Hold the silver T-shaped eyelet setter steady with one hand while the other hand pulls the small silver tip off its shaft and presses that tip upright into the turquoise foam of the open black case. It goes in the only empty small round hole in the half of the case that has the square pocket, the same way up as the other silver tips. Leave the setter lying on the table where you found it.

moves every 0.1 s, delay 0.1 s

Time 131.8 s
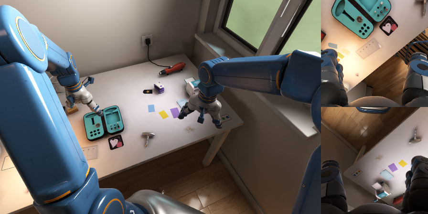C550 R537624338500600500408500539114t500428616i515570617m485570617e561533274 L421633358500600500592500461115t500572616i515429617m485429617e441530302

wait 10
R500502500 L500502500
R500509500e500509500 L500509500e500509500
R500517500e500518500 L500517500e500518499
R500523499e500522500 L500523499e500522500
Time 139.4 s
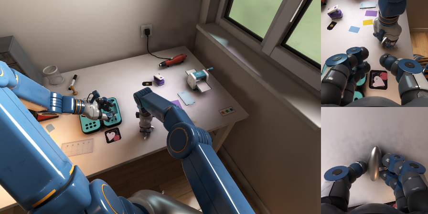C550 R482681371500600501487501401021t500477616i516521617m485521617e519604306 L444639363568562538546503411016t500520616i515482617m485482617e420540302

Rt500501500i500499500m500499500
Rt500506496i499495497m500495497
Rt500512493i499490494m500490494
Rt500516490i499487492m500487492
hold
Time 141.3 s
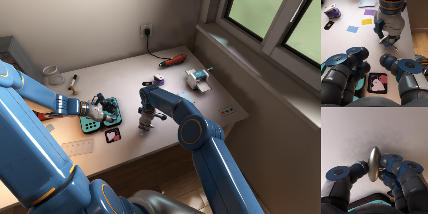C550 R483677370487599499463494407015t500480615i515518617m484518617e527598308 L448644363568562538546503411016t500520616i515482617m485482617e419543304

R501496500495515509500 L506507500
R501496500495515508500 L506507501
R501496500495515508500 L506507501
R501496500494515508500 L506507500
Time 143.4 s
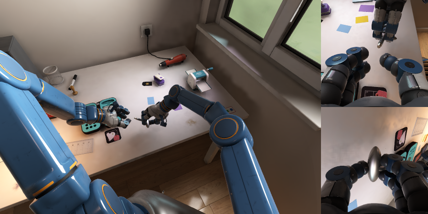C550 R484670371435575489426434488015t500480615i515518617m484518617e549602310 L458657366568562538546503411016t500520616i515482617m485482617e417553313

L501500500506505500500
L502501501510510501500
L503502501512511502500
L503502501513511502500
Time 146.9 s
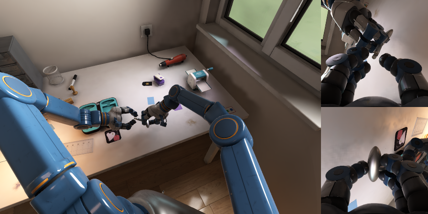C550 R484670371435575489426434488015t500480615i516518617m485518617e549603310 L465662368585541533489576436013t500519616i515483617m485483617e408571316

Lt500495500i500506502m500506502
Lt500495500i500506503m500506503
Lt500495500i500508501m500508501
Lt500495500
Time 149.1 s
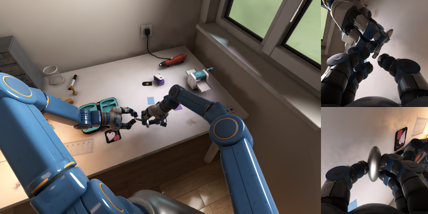C550 R484670371435575489426434488015t500480615i516518617m485518617e549603310 L465662369585541533489576436011t500518615i516483617m485486616e408571316

hold
hold
hold
L500499499
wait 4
L500500499
hold
hold
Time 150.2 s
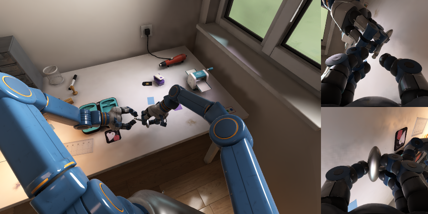C550 R484670371435575489426434488015t500480615i516518617m485518617e549603310 L465662368585541533489576436015t500520616i516482617m485482617e408571316

L500499499
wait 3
Lt500495500i500504500m500504500
hold
Lt500495500i500505500m500505500
Lt500495500i500506503m500506503
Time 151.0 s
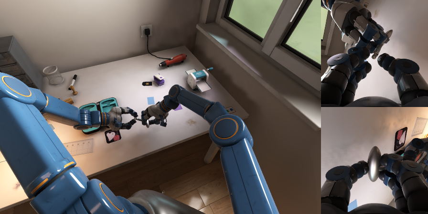C550 R484670371435575489426434488015t500480615i516518617m485518617e549603310 L465662368585541533489576436009t500516616i516484617m485484617e408571316

Lt500495500i500506503m500506503
Lt500495500i500508500m500508500
Lt500495500i500508498
Lt500498498i500504498m500504498
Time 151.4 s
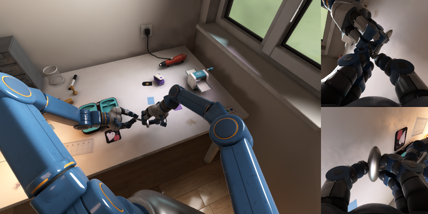C550 R484670371435575489426434488015t500480615i516518617m485518617e549603310 L465662368585541533489576436000t500511616i516489621m485490621e408571316

Lt500496496i499505497m500504498
Lt500496496i499505497
Lt500494497i498504498m500503499
Lt500497499i497501500m500501500
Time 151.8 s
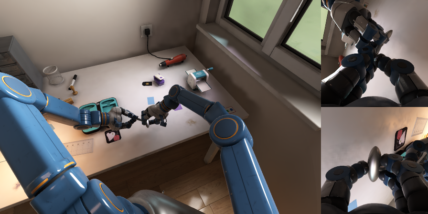C550 R484670371435575489426434488015t500480615i516518617m485518617e549602310 L465662368585541533489576436000t500510615i517493619m485494618e408571316

Li497500500
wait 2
Lt500499499i498500500
Lt500500499i500499500
Lt500501500i500498499m500498499
Lt500502500i500498497m500496497
Lt500502500i499497498
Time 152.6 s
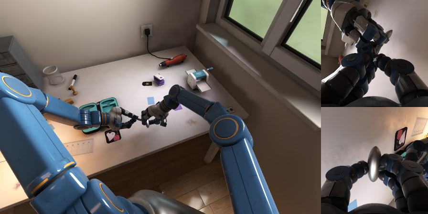C550 R484670371435575489426434488015t500480615i516518617m485518617e549603310 L465662368585541533489576436000t500511615i518492620m485495618e408571316

Lt500503500i499493500m500491501
Lt500508500i498488501m500489502
Lt500508500i498489500m500491501
Rt500513493i499488493m502487493 Lt500506500i498494499
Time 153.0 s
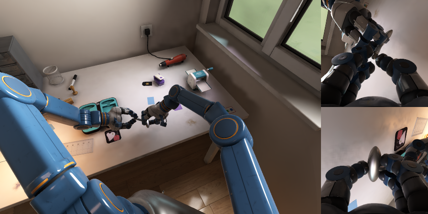C550 R484670371435575489426434488015t500480615i516518617m485518617e549603310 L465662368585541533489576436004t500514615i517487618m485488617e408571316

Lt500502500m500496500
Li499500500
L500500501m500498501
hold
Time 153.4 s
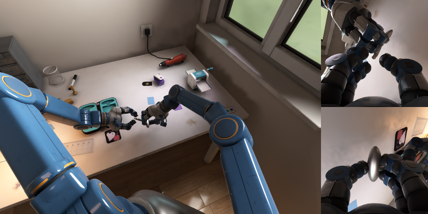C550 R484670371435575489426434488015t500480615i516518617m485518617e549603310 L465662368585541533489576436015t500520615i515482617m485483617e408571316

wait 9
L500499499
hold
hold
hold
hold
hold
hold
hold
L500500499t500498500i500502500m500503500
Lt500496500i500505500m500505500
Lm500506500
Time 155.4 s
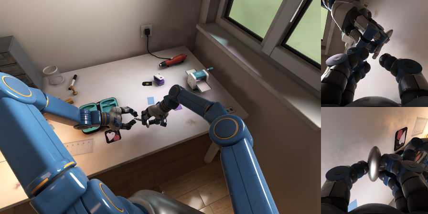C550 R484670371435575489426434488015t500480615i516518617m485518617e549603310 L465662368585541533489576436014t500519615i515482617m485482618e408571316

Lt500496500i500506502m500507502
Lt500496500i500506502m500507501
Lt500496500i500508501m500507500
Rm501487492 Lt500496500
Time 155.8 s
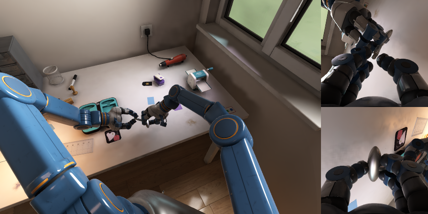C550 R484670371435575489426434488015t500480615i516518617m485518617e549603310 L465662368585541533489576436005t500515616i515487620m485487620e408571316

Lt500495500i500506498m500505498
Lt500499500i500501500m500501500
Lt500498498i500503498m500501499
Lt500496496i499506497m500503498
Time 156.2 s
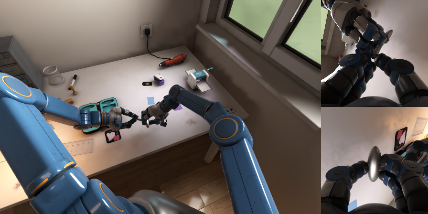C550 R484670371435575489426434488015t500480615i516518617m485517617e549603310 L465662368585541533489576436000t500511616i516490620m485493619e408571316

Lt500495496m500504498
Li499506497
hold
Li498506497
hold
Li497505498
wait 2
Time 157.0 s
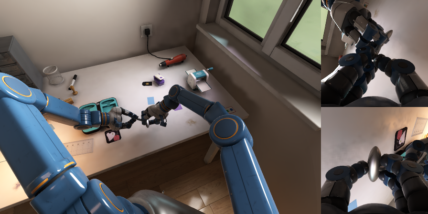C550 R484670371435575489426434488015t500480615i516518617m485517617e549603310 L465662368585541533489576436000t500510614i517492620m485496618e408571316

Lt500497499
hold
hold
L500500501
hold
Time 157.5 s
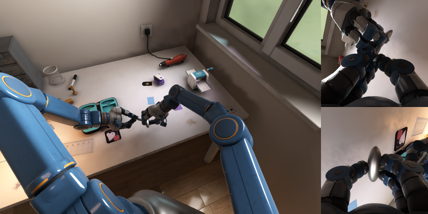C550 R484670371435575489426434488015t500480615i515518617m485517617e549603310 L465662368585541533489576436000t500510615i516492620m485496618e408571316

Li496505498
hold
hold
hold
hold
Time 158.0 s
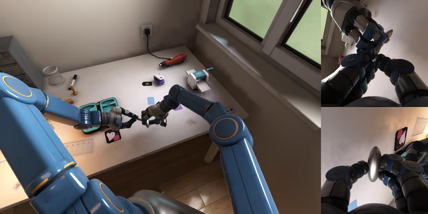C550 R484670371435575489426434488015t500480615i515518617m484517616e549603310 L465662368585541533489576436000t500510615i516492620m485496618e408571316

hold
Lt500498499i498503499
Lt500501500i500501500m500501500
Li500499499m500498498
Lt500502500i500498498m500497497
Lt500502500i499497498m500494499
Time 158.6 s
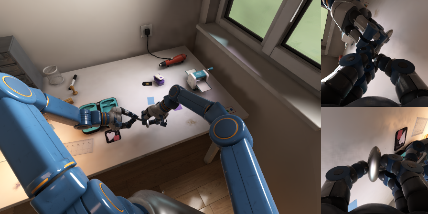C550 R484670371435575489426434488015t500480615i515518617m484517616e549603310 L465662368585541533489576436000t500511615i517491620m485496617e408571316

Lt500503500i499495498m500492501
Lt500508501i498490499m500490502
Li498489499m500491501
Li499493500
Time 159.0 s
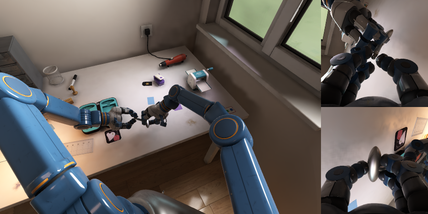C550 R484670371435575489426434488015t500480615i515518617m484517616e549602310 L465662369585541533489576436006t500516615i516486617m485488616e408571316

Li499497501m500495501
L499499500
hold
hold
hold
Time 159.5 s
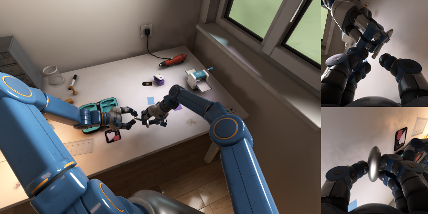C550 R484670371435575489426434488015t500480615i515518617m484517616e549603310 L465662369585541533489576436015t500520616i515481618m485482617e408571316

Lm500499500
hold
hold
hold
hold
hold
hold
L501499500
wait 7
L499500500
L499500501
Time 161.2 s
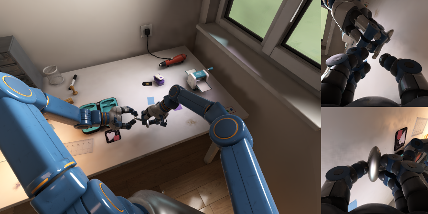C550 R484670371435575489426434488015t500480615i515518617m484517616e549603310 L465662369585541533489576436015t500520616i515481618m485482617e408571316

hold
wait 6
Lt500495500i500506500m500505500
hold
Lt500495500i500507501m500505500
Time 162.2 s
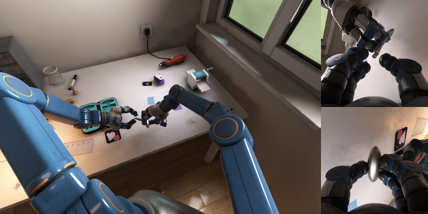C550 R484670371435575489426434488015t500480615i515518617m484517616e549603310 L465662369585541533489576436014t500519616i515482618m485482617e408571316

Lt500495500i500508502m500507503
Lt500495500i500508501m500507502
Lt500495500m500508499
Li500504499m500506498
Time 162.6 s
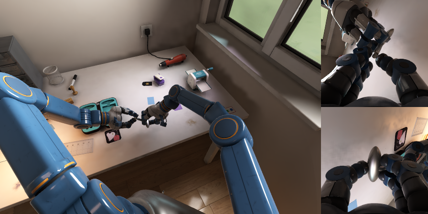C550 R484670371435575489426434488015t500480615i515518617m484517616e549603310 L465662369585541533489576436003t500513616i515488621m485487621e408571316

Lt500498498i500503498
Lt500496496i500506497m500503498
Lt500495496i500507497m500504498
Li499505498
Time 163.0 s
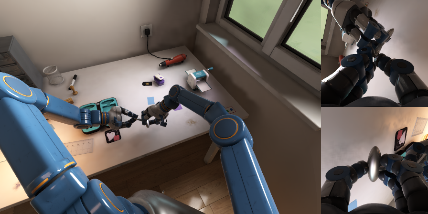C550 R484670371435575489426434488015t500480615i516518617m485517617e549603310 L465662369585541533489576436000t500511615i516491620m485493619e408571316

Li497504498m500503499
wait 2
Lt500498499i499503499m500501500
Lt500501500i500501500m500499500
Li500499499m500497499
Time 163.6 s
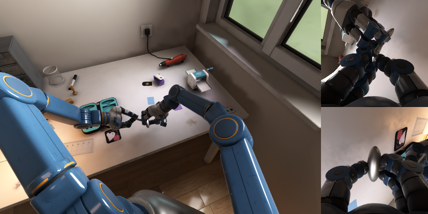C550 R484670371435575489426434488015t500480615i516518616m485518617e549602310 L465662369585541533489576436000t500509614i517491620m484496618e408571316

Lt500502500i500499496m500496498
Lt500502500i500497497m500498496
Lt500503500i499497497m500493499
Lt500508501i499489501m500489501
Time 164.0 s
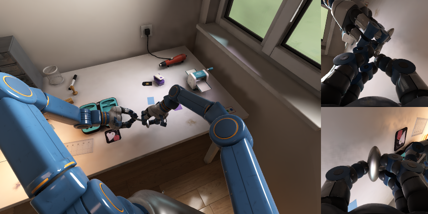C550 R484670371435575489426434488015t500480615i516518616m485518617e549603310 L465662369585541533489576436000t500511614i517490617m484495615e408571316

Lt500510501i498488500m500489502
Lt500506501i498493500m500491502
Li499498500
L500500499
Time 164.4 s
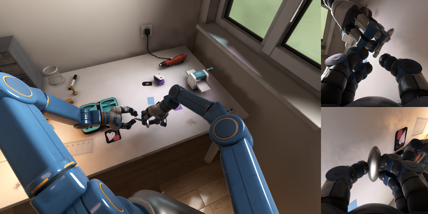C550 R484670371435575489426434488015t500480615i516518616m485518617e549603310 L465662369585541533489576436014t500519615i515481617m484484616e408571316

L500500498
hold
L500499499
hold
hold
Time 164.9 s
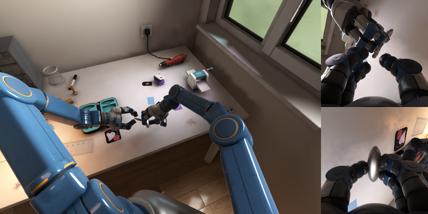C550 R484670371435575489426434488015t500480615i516518616m485518617e549603310 L465662369585541533489576436015t500520616i515482617m484482617e408571316

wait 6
L500500499
L501499499
L501499499
hold
hold
hold
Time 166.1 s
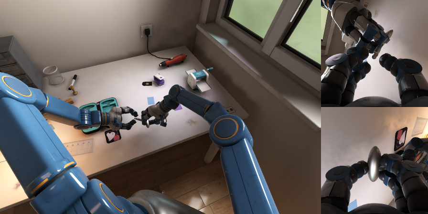C550 R484670371435575489426434488015t500480615i516518616m485518617e549603310 L465662368585541533489576436015t500520616i515482617m484482617e408571316

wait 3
Lt500496500i500505500m500504500
hold
Lt500496500i500505500m500504500
Lt500495500i500506503m500506503
Li500506502m500506503
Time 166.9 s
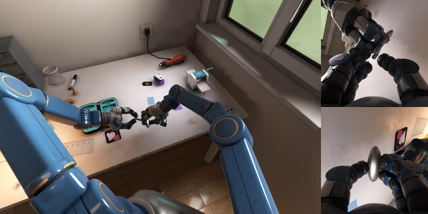C550 R484670371435575489426434488015t500480615i516518616m485518617e549603310 L466662368585541533489576436008t500516616i515486618m484486617e408571316

Lt500495500i500508499m500507500
Lt500495500m500507498
Lt500498500i500503499m500504499
Lt500498498
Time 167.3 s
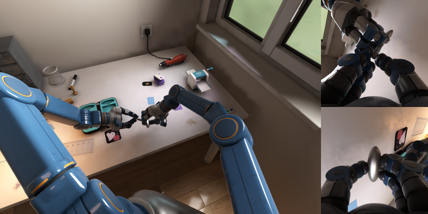C550 R484670371435575489426434488015t500480615i516518616m485518617e549603310 L465662368585541533489576436000t500512616i516490620m484491620e408571316

Li499503499m500502499
Lt500497498i499505498m500503499
hold
Lt500497499i499506498m500501500
Lt500496499
hold
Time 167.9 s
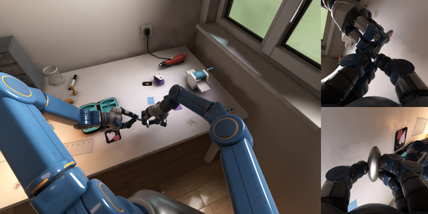C550 R484670371435575489426434488015t500480615i516518616m485518616e549603310 L465662368585541533489576436000t500511615i516490620m484495618e408571316

hold
L500500500t500495497i498506497m500502499
Lt500494496i497506497m500503498
Lm500502499
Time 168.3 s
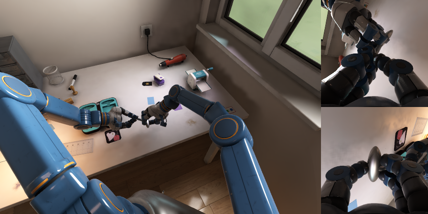C550 R484670371435575489426434488015t500480615i516518616m485517616e549603310 L465662368585541533489576436000t500510616i517493619m484496618e408571316

Lt500497498i496502499m501499500
Lt500498499i497502499
hold
hold
Lt500498499m500498501
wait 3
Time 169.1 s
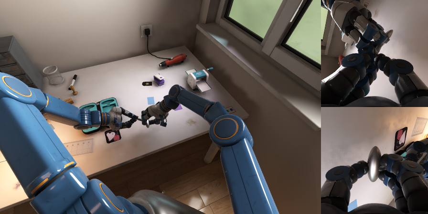C550 R484670371435575489426434488015t500480615i516518616m485517616e549603310 L465662368585541533489576436000t500510616i518493619m484497617e408571316

hold
Li497501500m501498501
L499500501
hold
L500499500t500499499
Lm500498501
hold
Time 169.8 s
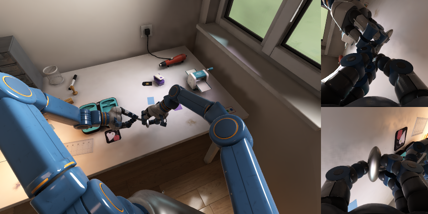C550 R484670371435575489426434488015t500480615i515518616m484517616e549603310 L465662369585541533489576436000t500510616i518492620m484496618e408571316

hold
Lt500499500
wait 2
Li499501500
Lt500500499i500501500
Lt500501500i500499499
Lt500502500i499497498m500498501
Rt500514492i500488494m501488493 Lt500503500m500497501
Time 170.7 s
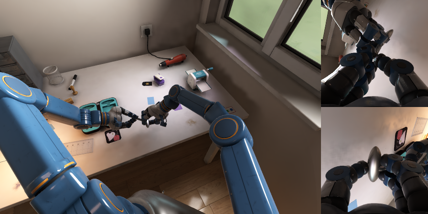C550 R484670371435575489426434488015t500480615i515518616m484517616e549603310 L465662369585541533489576436000t500511616i519492619m484494619e408571316

Lt500504499i499494498m500497501
Lt500510500i498487499m500493502
Li498488500m500488500
Lt500505501i498493501
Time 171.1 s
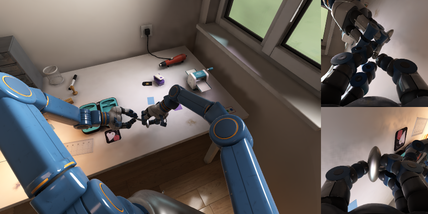C550 R484670371435575489426434488015t500480615i516518617m484517616e549603310 L465662369585541533489576436002t500515615i518488616m484494619e408571316

Li499498501m500490498
Lm500491500
L500500500i499501500m500496499
hold
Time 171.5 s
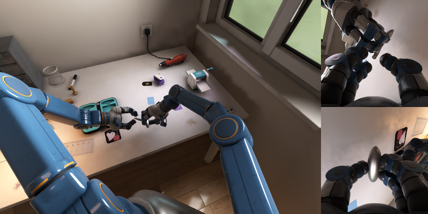C550 R484670371435575489426434488015t500480615i516518617m484517616e549603310 L465662369585541533489576436016t500520616i516481617m484483618e408571316

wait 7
Lt500494500i500505500m500505500
hold
Lt500494500i500505500m500506501
Lt500494499i500506502m500507502
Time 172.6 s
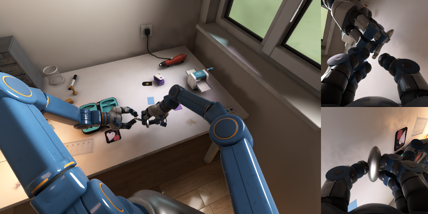C550 R484670371435575489426434488015t500480615i516518617m484517616e549603310 L465662369585541533489576436010t500517616i515484618m484484618e408571316

Lt500494499i500507502m500507501
Lt500494500i500507501m500507500
L500499500t500496500i500507498m500506498
Lt500499499i500503498m500502499
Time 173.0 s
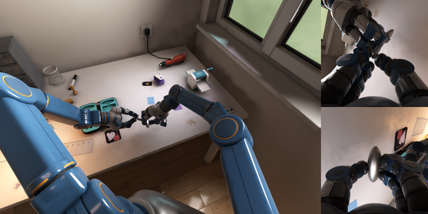C550 R484670371435575489426434488015t500480615i516518617m484517616e549603310 L465662369585541533489576436000t500511616i515488621m484490620e408571316

Lt500499498
L500500500
hold
Lt500496499i499504499m500499501
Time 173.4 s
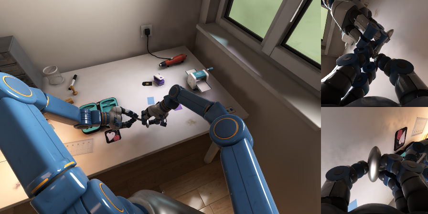C550 R484670371435575489426434488015t500480615i516518617m484517616e549602310 L465662369585541533489576436000t500511616i516489620m484495618e408571316

hold
L500499500499499499500t500495498i499506498m500501500
L500499500496497499500t500494497i499508497m500502499
L500500499493495499500t500495496
L500500499492494499500t500493496i498509496m500504498
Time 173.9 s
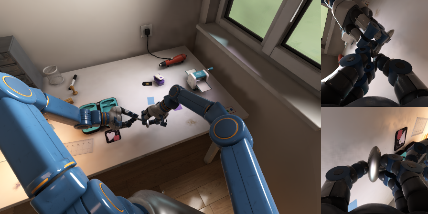C550 R484670371435575489426434488015t500480615i515518617m484517616e549603310 L465662369585541534491574433000t500509616i516490621m484495618e408571316

L500500498491493499500
L500500499491493498500
L500500499493495498500
hold
